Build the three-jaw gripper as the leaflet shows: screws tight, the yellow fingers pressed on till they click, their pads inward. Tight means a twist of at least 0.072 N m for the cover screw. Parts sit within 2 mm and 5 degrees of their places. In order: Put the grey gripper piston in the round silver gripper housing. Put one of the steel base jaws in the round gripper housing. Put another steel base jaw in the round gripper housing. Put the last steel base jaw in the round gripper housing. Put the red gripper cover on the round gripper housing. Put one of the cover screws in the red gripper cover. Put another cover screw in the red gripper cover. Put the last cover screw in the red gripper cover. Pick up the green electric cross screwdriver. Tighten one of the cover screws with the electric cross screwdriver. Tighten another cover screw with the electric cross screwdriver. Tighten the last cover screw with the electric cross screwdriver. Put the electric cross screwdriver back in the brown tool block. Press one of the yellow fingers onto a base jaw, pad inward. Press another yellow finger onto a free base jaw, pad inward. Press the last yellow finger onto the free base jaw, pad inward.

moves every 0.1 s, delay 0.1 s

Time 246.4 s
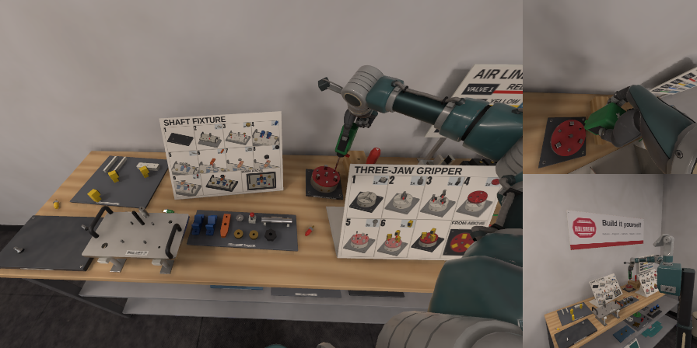C547 R570606392500600500561500579035t514520624i523570625m506570625r490543556l478542551e600550301 E480547

hold
hold
hold
hold
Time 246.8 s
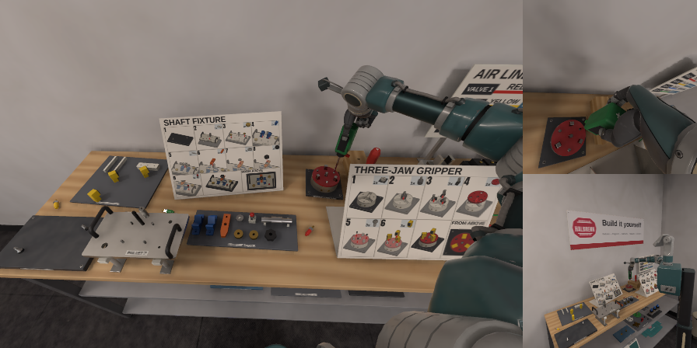C547 R570606392500600500561500579035t514520624i523570625m506570625r490543556l478542551e600550301 E480547

hold
hold
hold
hold
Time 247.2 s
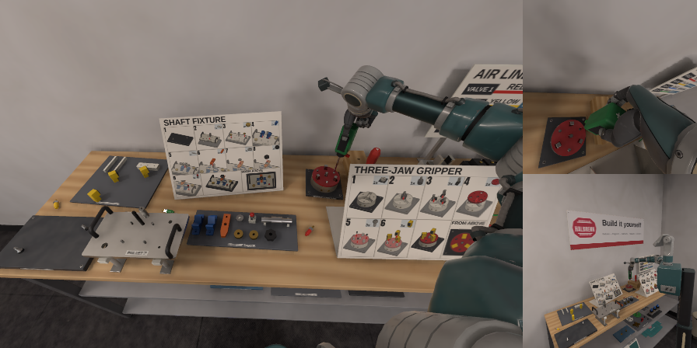C547 R570606392500600500561500579035t514520624i523570625m506570625r490543556l478542551e600550301 E480547

hold
hold
hold
hold
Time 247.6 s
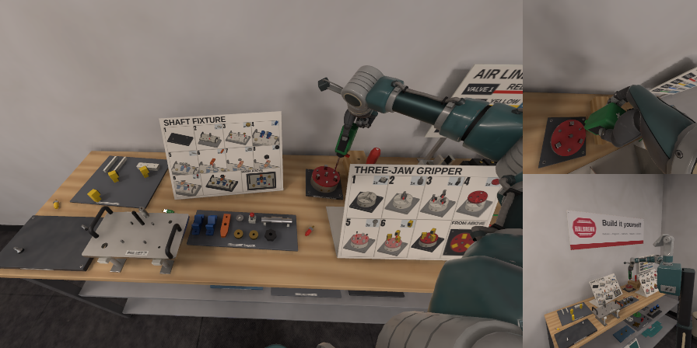C547 R570606392500600500561500579035t514520624i523570625m506570625r490543556l478542551e600550301 E480547

Rt506540485
hold
hold
hold
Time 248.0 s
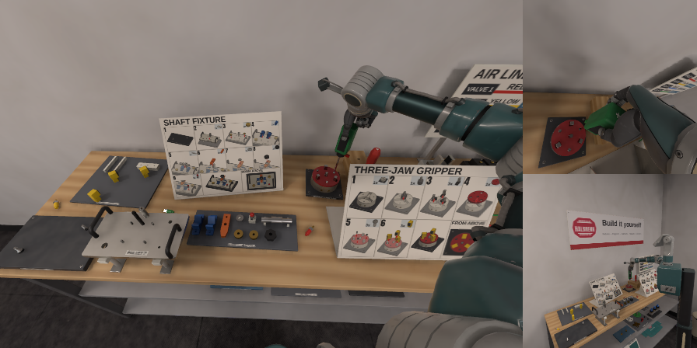C547 R570606392500600500561500579035t516520624i523571625m506570625r490543556l478542551e600550301 E480547

hold
R499502498
hold
hold
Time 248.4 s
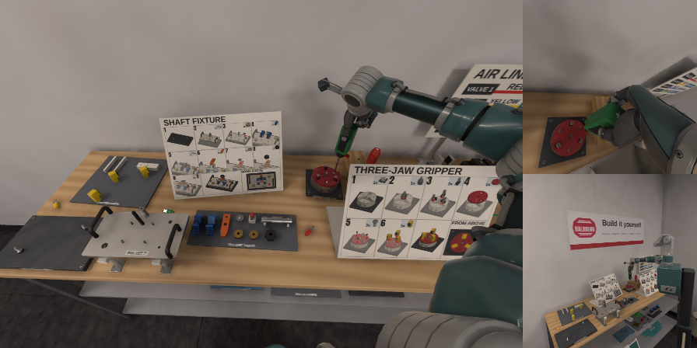C547 R570606392500600500561500579035t515520624i523570625m506570625r490543556l478542551e600550301 E480547

hold
hold
hold
hold
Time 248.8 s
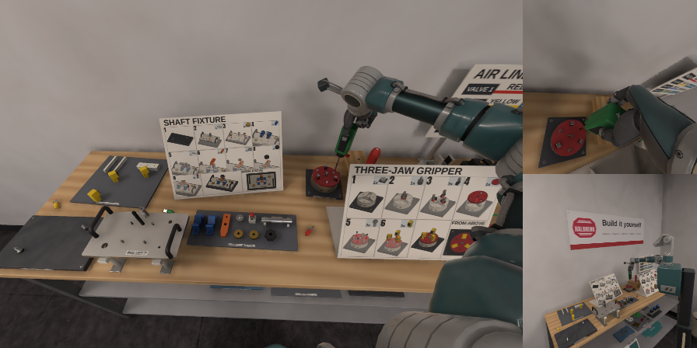C547 R570606392500600500561500580035t513520624i523570625m506571626r490543556l478542551e600550301 E480547

hold
hold
hold
hold
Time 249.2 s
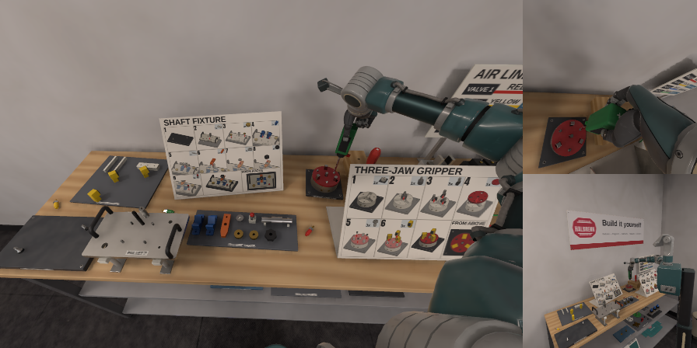C547 R570606392500600500560500580035t509520624i524569625m506572626r490543556l478542551e600550301 E480547

Rt513539486
R501500497500501500500t515540485m499478491
R500500497500498500500
R500500498500496500500
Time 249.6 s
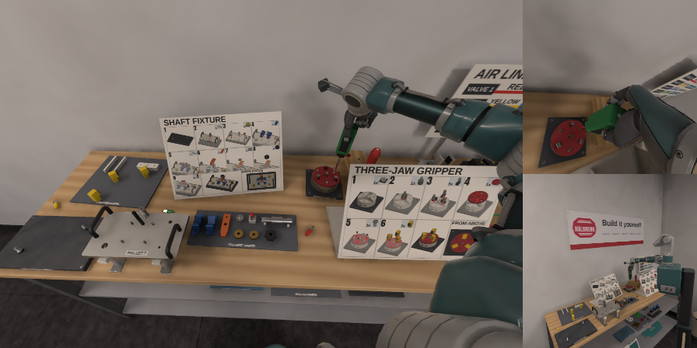C547 R570606392500600500560500580035t509520624i524569625m507572626r490543556l478542551e601550301 E480547

R500500498500494500500
R499500498500494500500t513540485
R499500499500494500500
R499499499500494500500
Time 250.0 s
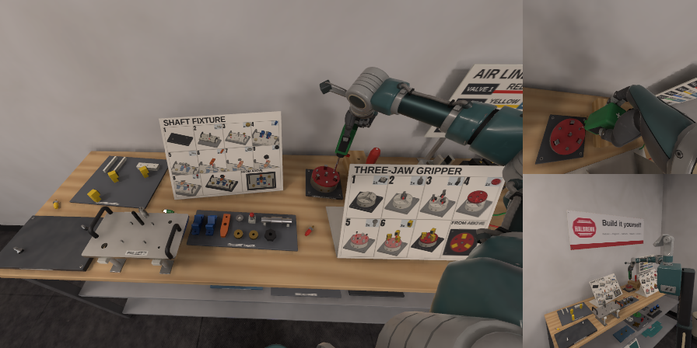C547 R570606392500600500552500586035t515520624i524570625m507571625r490543556l478542551e602551299 E480547

R499499499500496500500
R499498499
R499497498m499481493
R499495498
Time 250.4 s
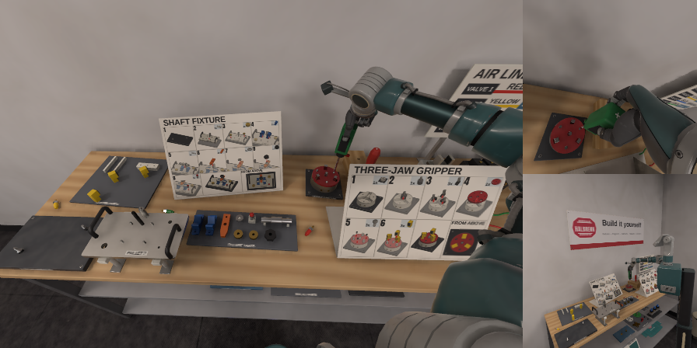C547 R570606392500600499547501588035t517519625i523570625m507570625r490543556l478542551e602551298 E480547

R499494498
R499493499
Rt506541484
R498493498
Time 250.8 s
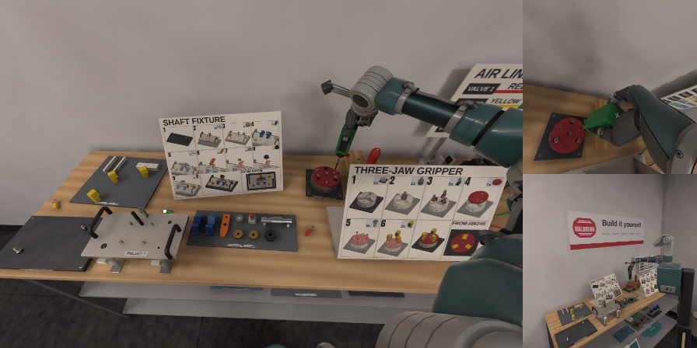C547 R570606391500600499547501588036t518519625i523570626m507570626r490543556l478542551e602551297 E480547

hold
hold
R499497498
R499500498t505540485
R499500498500499500500
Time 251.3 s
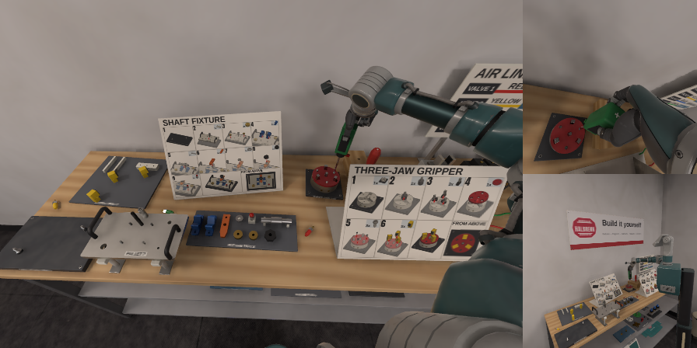C547 R570606391500600500547500588036t517520624i523570626m507570626r490543556l478542551e602551297 E480547

R499500498500498500500
R500499499500497500500
R500499499500497500500
R500498498
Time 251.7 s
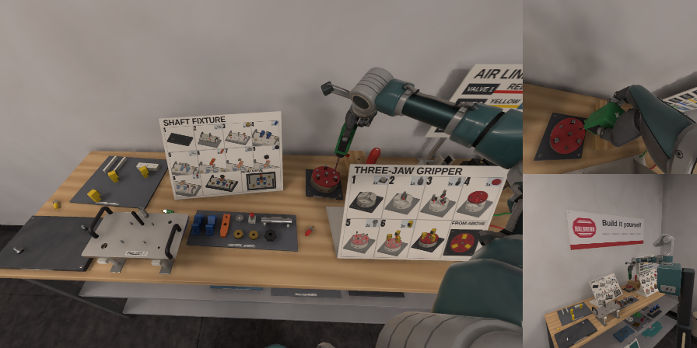C547 R570606392500600500544500590035t518520624i523570626m507570626r490543556l478542551e603551297 E480547

hold
R499496498t502540485
R499495498
R499493498
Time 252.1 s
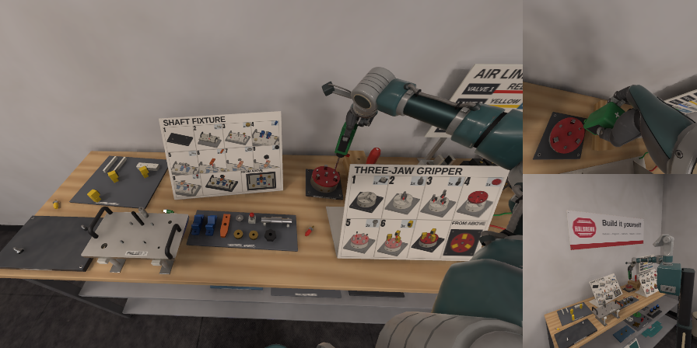C547 R570606391500600500543500590035t518520624i523571626m507570626r490543556l478542551e603551297 E480547

R499492498
hold
hold
hold
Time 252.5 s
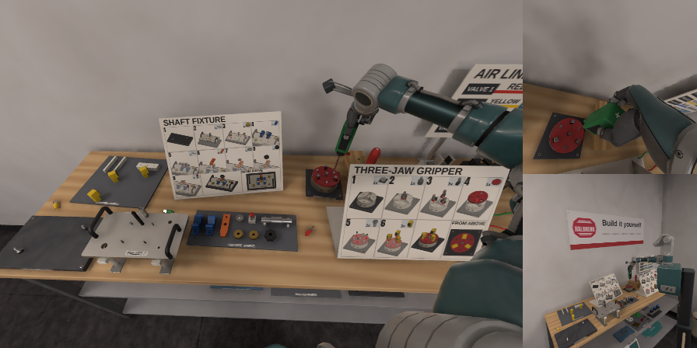C547 R570604392500600500543500590035t518520624i523570626m507570626r490543556l478542551e603551297 E480547

hold
R499490498t501540485
R498482498
R494476498500501500500
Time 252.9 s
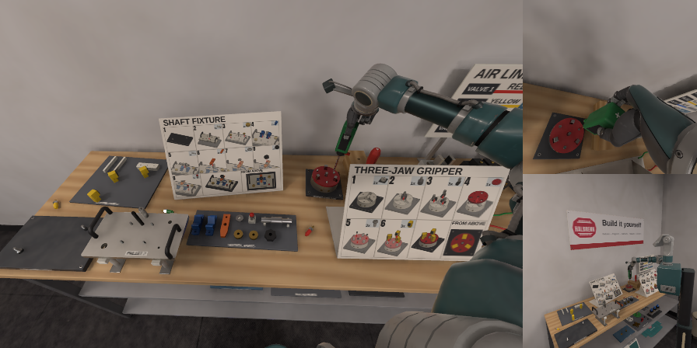C547 R570603391500600500543500590035t517520624i523570626m507570626r490543556l478542551e603551297 E480547

R488476499500503499500e492490509
R474482502500507499500e485488516
R462492503500510499500e477489524
R465504502500509500500
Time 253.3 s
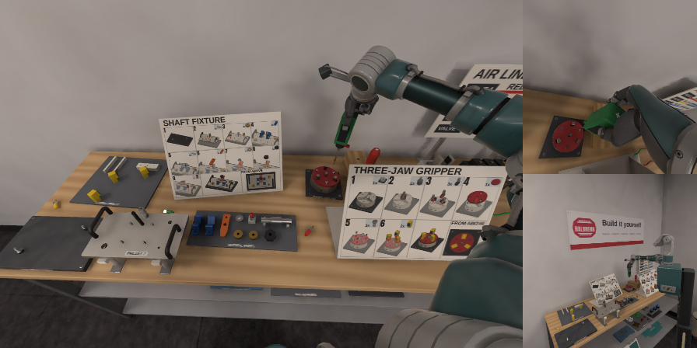C547 R565595392500600500548500588035t516520624i523570626m507570626r490543556l478542551e600547300 E480547

R476512501500506500500
R490514499
R498512498
R500510498500500500500
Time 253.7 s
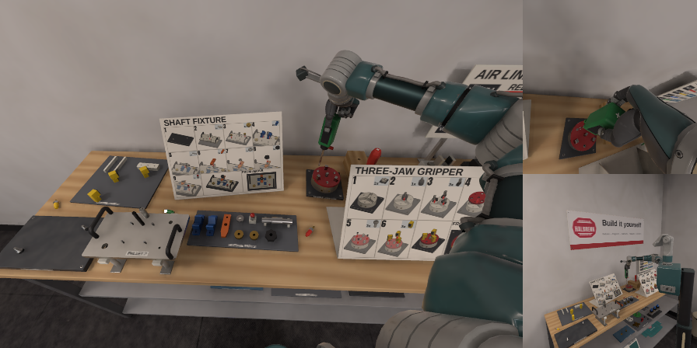C547 R555599393501600500556500583035t516520624i523570626m507570626r490543556l478542551e594547307 E480547

R499507498
R498503499
hold
R499498498
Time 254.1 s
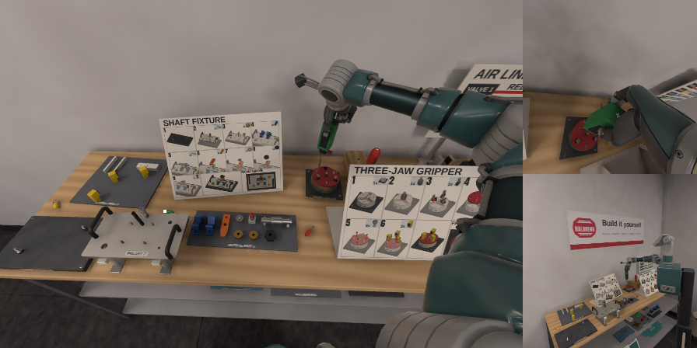C547 R554603393501600500556500583035t516520624i523570626m507570626r490543556l478542551e593548307 E480547

hold
hold
R499499498500501500500
R499500499
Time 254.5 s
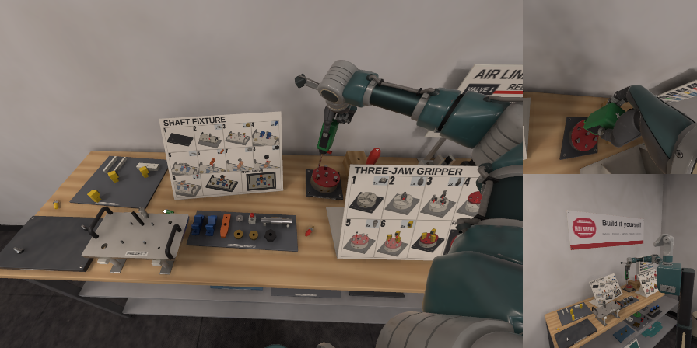C547 R554603393501600500556500583035t516520624i523570626m507570626r490543556l478542551e594548307 E480547

R499500499500501500500
R499500498500501500500t501540486i499480494
hold
hold
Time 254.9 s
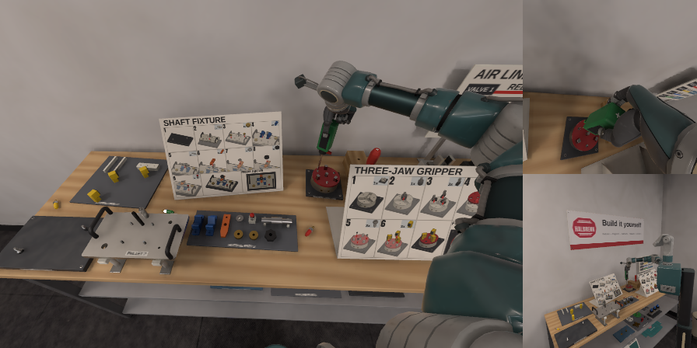C547 R554604393501600499557500582035t515520624i524570626m507570626r490543556l478542551e593548307 E480547

hold
R500498499
R500498500t505540485i497482494m498480491
R499499500
